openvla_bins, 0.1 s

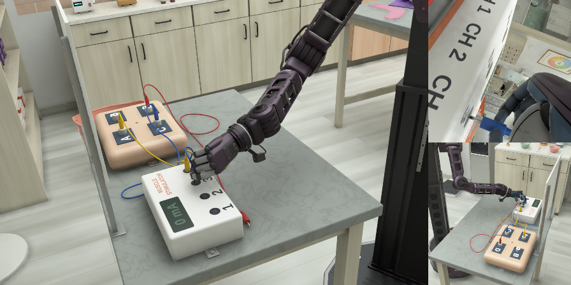R -52 65 896, -88 36 31, -15 42 -90, 3, tips 13 26 91, 16 44 92, 5 38 52, -9 36 47, -18 35 43. Base. Camera 582, -9 -87 -49

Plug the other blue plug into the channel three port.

128 128 128 128 128 128 0 128 128 128 128 128 128 128 128 128 128 128 128 128 128 128 128 128 128
